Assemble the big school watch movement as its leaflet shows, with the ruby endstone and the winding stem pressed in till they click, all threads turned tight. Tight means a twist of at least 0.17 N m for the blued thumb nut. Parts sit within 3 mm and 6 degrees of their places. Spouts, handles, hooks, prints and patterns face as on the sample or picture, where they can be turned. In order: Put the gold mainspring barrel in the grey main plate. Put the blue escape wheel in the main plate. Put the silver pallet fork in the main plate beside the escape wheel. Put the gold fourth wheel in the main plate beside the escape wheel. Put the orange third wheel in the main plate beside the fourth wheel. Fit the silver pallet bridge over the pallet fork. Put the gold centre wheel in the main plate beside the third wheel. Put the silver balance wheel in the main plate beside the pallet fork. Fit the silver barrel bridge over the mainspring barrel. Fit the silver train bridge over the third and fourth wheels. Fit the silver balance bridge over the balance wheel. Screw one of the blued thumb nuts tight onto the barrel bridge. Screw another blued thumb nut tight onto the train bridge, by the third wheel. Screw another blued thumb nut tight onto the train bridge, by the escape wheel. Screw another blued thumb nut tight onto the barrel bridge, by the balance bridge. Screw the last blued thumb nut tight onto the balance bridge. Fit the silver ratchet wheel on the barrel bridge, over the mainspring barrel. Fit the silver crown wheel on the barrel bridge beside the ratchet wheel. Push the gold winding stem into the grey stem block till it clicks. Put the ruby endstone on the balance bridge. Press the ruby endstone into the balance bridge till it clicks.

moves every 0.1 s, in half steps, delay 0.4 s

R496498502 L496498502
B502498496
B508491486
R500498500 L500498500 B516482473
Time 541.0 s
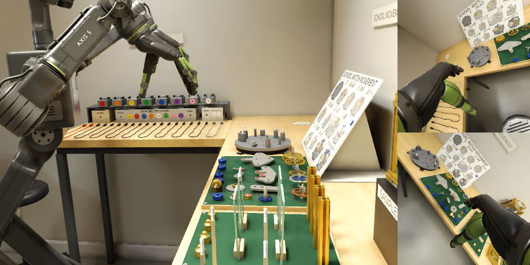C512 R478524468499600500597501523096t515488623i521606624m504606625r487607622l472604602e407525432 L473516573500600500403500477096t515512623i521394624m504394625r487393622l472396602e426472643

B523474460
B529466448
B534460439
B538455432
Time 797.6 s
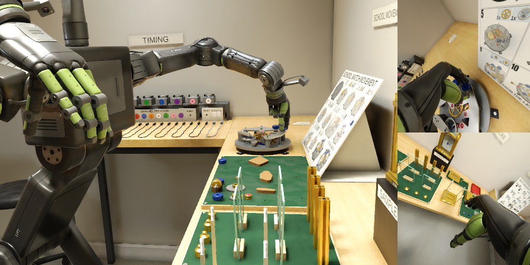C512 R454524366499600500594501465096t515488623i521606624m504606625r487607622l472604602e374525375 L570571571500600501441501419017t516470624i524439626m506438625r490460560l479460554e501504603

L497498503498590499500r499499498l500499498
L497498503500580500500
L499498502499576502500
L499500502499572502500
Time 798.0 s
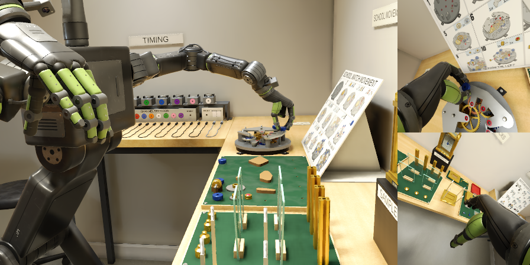C512 R454524366499600500594501465096t515488623i521606624m504606625r487607622l472604602e374525375 L570571571500600501401500484017t516470624i524438625m507438625r490459557l478459552e487510616

L500498503498570499500
L500498503498570499500
L500498503499570502500t498491498r500499500
L500498503499576502500
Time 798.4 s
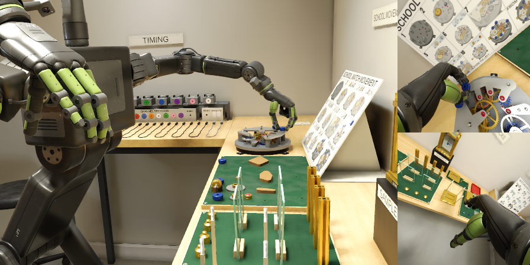C512 R454524366499600500594501465096t515488623i521606624m504606625r487607622l472604602e374525375 L570572571499600501407499535017t516470624i524438625m507438625r490458556l478458551e483512619

L499498502500580500500
L499498502500586500500
L500498503499592502500e570500433
L500498503499596502500
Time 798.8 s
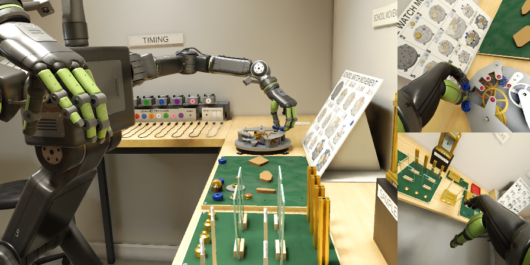C512 R454524366499600500594501465096t515488623i521606624m504606625r487607622l472604602e374525375 L569572571499600501443499582017t516469624i524438625m507438625r490458556l478458551e488511615

L499498502500594500500
L497498500499564502500
hold
hold
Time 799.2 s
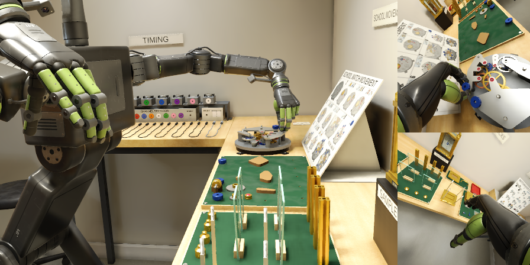C512 R454524366499600500594501465096t515488623i521606624m504606625r487607622l472604602e374525375 L569572571499600501499499600017t515469624i524437626m507437626r490457556l478458551e498512607

hold
hold
hold
L500498500500492500500t499496499i500503499m500504499
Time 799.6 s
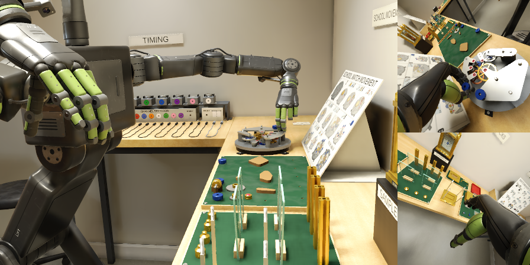C512 R454524366499600500594501465096t515488623i521606624m504606625r487607622l472604602e374525375 L569572571499600500535500594017t515469624i524438625m507437626r490457556l478458551e509514594

L499498502500476500500t500499500i500501500m500501500
L499498502500446500500t500502500i500498500m500498500e456486557
L499498502500418500500t500503500i499496500m500497500
L499498502500406500500
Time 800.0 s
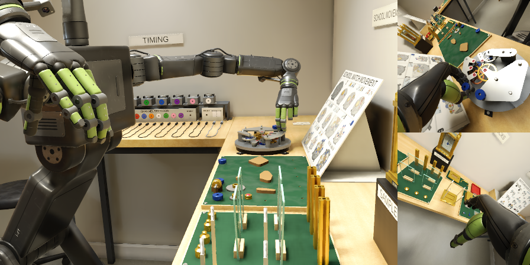C512 R454524366499600500594501465096t515488623i521606624m504606625r487607622l472604602e374525375 L569572571499600501534500594017t515469624i524438625m507437626r490457556l478458551e509514593

L499498502500410500500i500499500
L498498499498414499500
L498498499498418499500
L498496499498424499500m500499500
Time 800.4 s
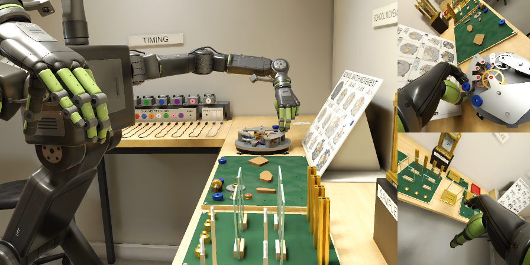C512 R454524366499600500594501465096t515488623i521606624m504606625r487607622l472604602e374525375 L569572571499600501489499599022t514472624i524435626m507434626r490457556l478458551e500511605

L498496499498430499500r500500503l500501501
L497498500500430500500t501500500i500499500m500500499r500501504l501502505
L497500500499430502500r500503505l500501504
L500498500500428500500r500502505l501502504
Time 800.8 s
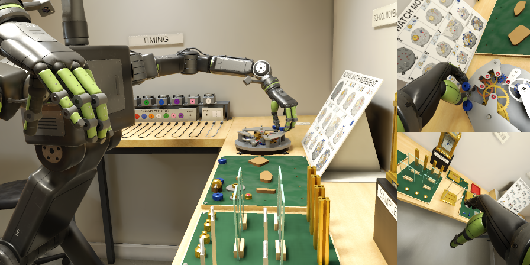C512 R454524366499600500594501465096t515488623i521606624m504606625r487607622l472604602e374525375 L570572571499600501428499569024t514473624i524434626m507434626r490457556l478458551e485512617

L502498501500424500500r500500504l501502503
L502498501500420500500r500499503l501501503
L500498500500410500500r500500502e540486470
L500498500500400500500r500500502
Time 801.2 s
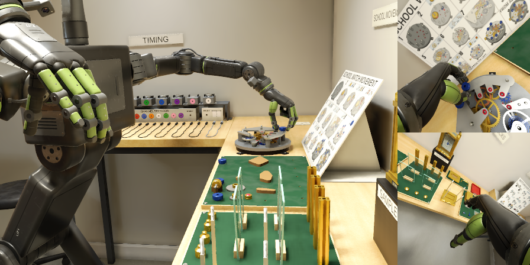C512 R454524366499600500594501465096t515488623i521606624m504606625r487607622l472604602e374525375 L569572571500600501403499523024t515473624i524433626m507434625r490460562l478460555e483512619

L502496501500396500500l500500501
L499498502502394501500r500500501l500500501e570478433
L499498502502394501500
L500498500500394503500e565488419
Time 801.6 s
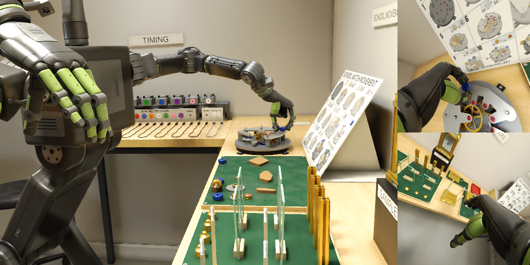C512 R454524366499600500594501465096t515488623i521606624m504606625r487607622l472604602e374525375 L570572571500600500405500468024t515473624i524433626m507434625r490459565l479461558e488511616

L499500502499394502500
L499498502500394500500e550504422
L497500500499394502500
L496500502499394502500
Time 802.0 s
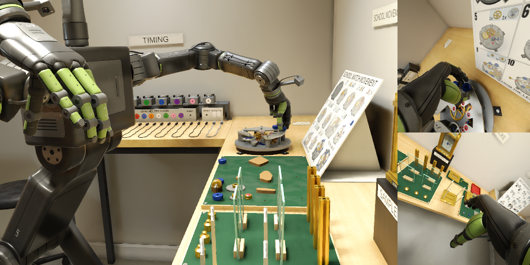C512 R454524366499600500594501465096t515488623i521606624m504606625r487607622l472604602e374525375 L570571571501600501456501410025t515473624i524433626m507434625r490459566l478461559e502507603

L497500503500396500500e534518427
L499500502502398501500e527510419
L499498502500430500500
L499496502498472499500
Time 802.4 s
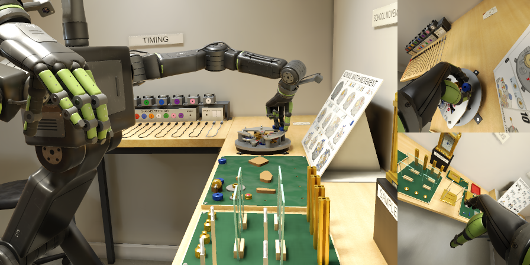C512 R454525366499600500594501465096t515488623i521606624m504606625r487607622l472604602e374525375 L570572571500600501534500406024t515473624i524433626m507434625r490459566l479461559e513508586

hold
hold
hold
hold
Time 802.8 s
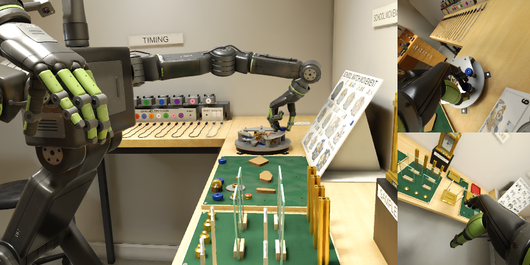C512 R454525366499600500594501465096t515488623i521606624m504606625r487607622l472604602e374525375 L570572571499600501581501442024t515473624i524433626m507434625r490459566l479461559e518511572

hold
L500496503
hold
L499498502
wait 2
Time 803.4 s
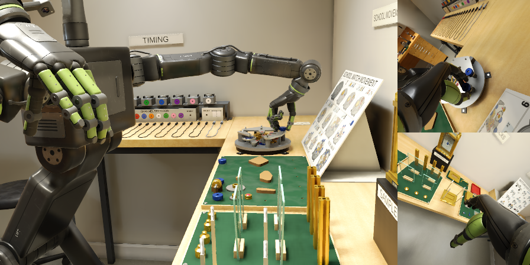C512 R454524366499600500594501465096t515488623i521606624m504606625r487607622l472604602e374525375 L570572571500600501582501442024t515473624i524433626m507434625r490459566l479461559e518511572

Lt500495500i500506500m500504500
L499498502500502500500
L499498502500508500500t500495500i500506500m500505500
L496498502500520500500t500499500i500502500m499500500
L497498503500554500500t500495499i499503499m499502499e488474534
L499500502500588500500t500490497i499505498m499504498r500500497l501499498
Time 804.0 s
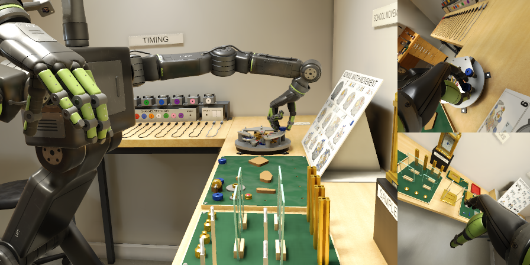C512 R454524366499600500594501465096t515488623i521606624m504606625r487607622l472604602e374525375 L570572571500600501582501442023t515472624i524434626m507434625r490459566l479461559e518511572

L497498500500602500500t500488496i499505498
L496498502500604500500i499506498m500505498r500500497l501500497
L496498502500606500500r500500497l500500498e460480571
L497498503498606499500l500500498
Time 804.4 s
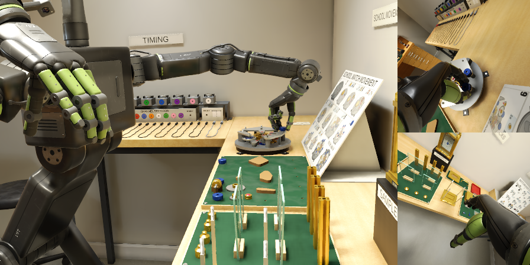C512 R454524366499600500594501465096t515488623i521606624m504606625r487607622l472604602e374525375 L570572571500600501561501421018t516471625i524438626m506437625r490459566l479461559e516506579

L497498503498606499500t499489497m500504499r500500497l500500498e450496575
L496498502500604500500e441514579
L497498503501604498500t498489497r500499497l500499498
L497498503498606499500
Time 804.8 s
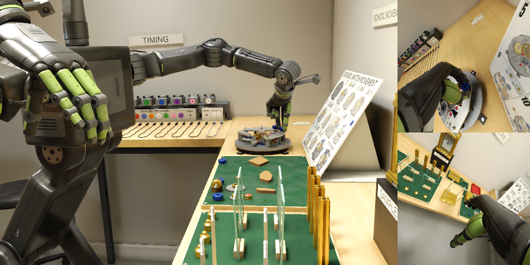C512 R454525366499600500594501465096t515488623i521606624m504606625r487607622l472604602e374525375 L570572571500600501486501401016t516470624i524439625m506438625r490459562l479460556e507503594

L497498503498604499500r500499497l500499498
L499498504498600499500
L499498504498590499500
L499498504498584499500r499499499l500499499
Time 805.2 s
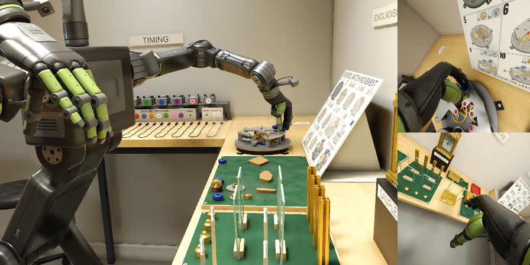C512 R454524366499600500594501465096t515488623i521606624m504606625r487607622l472604602e374525375 L570571570500600501426501433016t516469624i524439625m506438625r490459559l479460554e497505607

L499498504500576500500
L501498506500572500500
L502498504498570499500
L502498504498570499500
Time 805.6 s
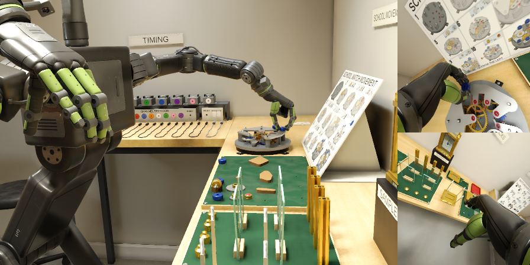C512 R454524366499600500594501465096t515488623i521606624m504606625r487607622l472604602e374525375 L570572570500600501400500501016t515469624i524439625m506437625r490458557l478459552e485511618

L502498504497570500500
L502498504499576502500
L502498504500580500500
L502498504500586500500
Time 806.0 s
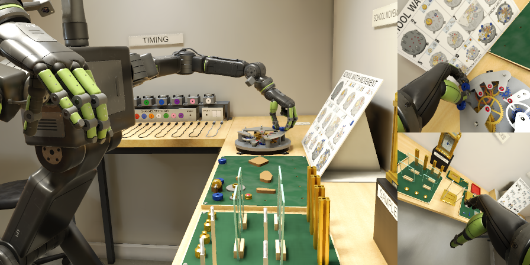C512 R454524366499600500594501465096t515488623i521606624m504606625r487607622l472604602e374525375 L569572570500600502420499560016t515469624i524439625m506437625r490458556l478458551e484512618

L503498503499590502500e575500430
L503498503499596502500
L502498501499594502500
L500498500499558502500t498491498i499508498m500506498r500499500
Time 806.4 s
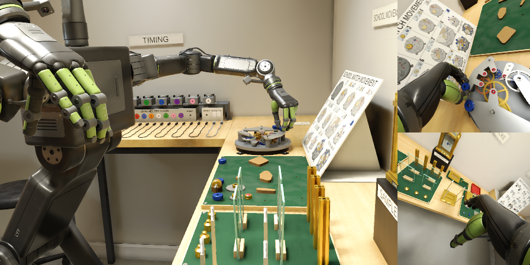C512 R454524366499600500594501465096t515488623i521606624m504606625r487607622l472604602e374525375 L569572571500600502466498594016t515469624i524438626m506437625r490458556l478458551e494512610

hold
L500496500500504500500
hold
hold
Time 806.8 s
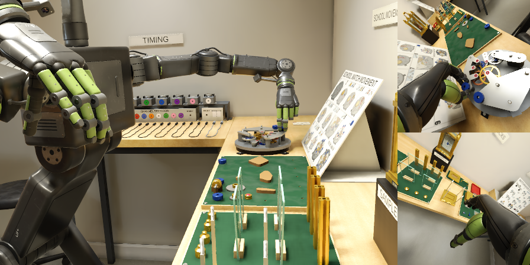C512 R454524366499600500594501465096t515488623i521606624m504606625r487607622l472604602e374525375 L569572571499600501532499595016t515469624i524438626m506437625r490458556l478458551e509514594

L500498500499488502500t499493498i499505498m500504498
L502498501499474502500t500498499i499502499m500501499
L502498501500444500500t500501500i500499500m500499500e456486557
L502498501500416500500t500503500i500497500m500497500
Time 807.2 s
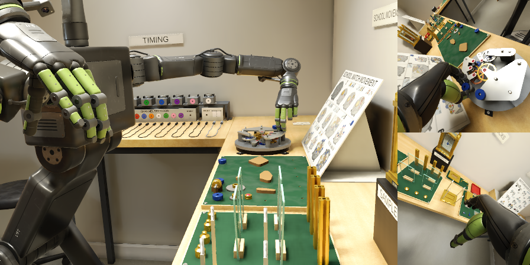C512 R454524366499600500594501465096t515488623i521606624m504606625r487607622l472604602e374525375 L569572571499600501536499593016t515469624i525439626m506437625r490457556l478458551e509514593

L499496502497404500500t500504500i500496500m500496500
L499496502497406500500
L500496500497412500500t500501500m500499500
L498496499498418499500m500501500
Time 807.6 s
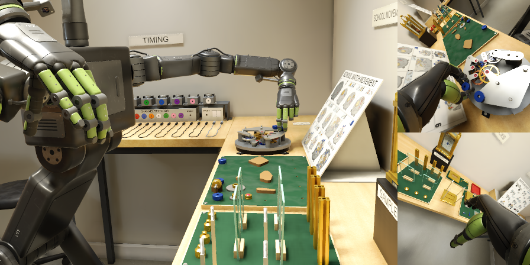C512 R454524366499600500594501465096t515488623i521606624m504606625r487607622l472604602e374525375 L569572571499600502508498600019t515470624i525437626m506436625r490457556l478458551e501512604

L497498497498424499500i500499500
L498498499498426499500i499499500r500500503l500500503
L498498499499428502500i499500500r500502506l501502505
L500498500499428502500r500501504l500501503
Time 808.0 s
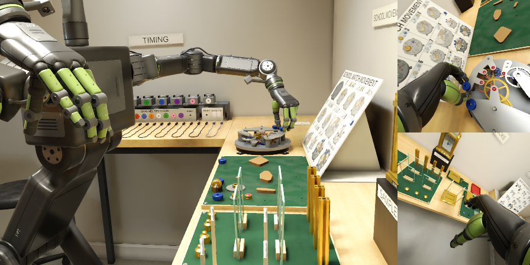C512 R454524366499600500594501465096t515488623i521606624m504606625r487607622l472604602e374525375 L570572571499600501450498587025t514474624i525434626m506433625r490457556l478458551e490512614

L500498500500428500500r500502505l501502504
L499498502500424500500t501499500r500502504
L500498500500418500500l501501503
L502498501500410500500r500500502e545484467
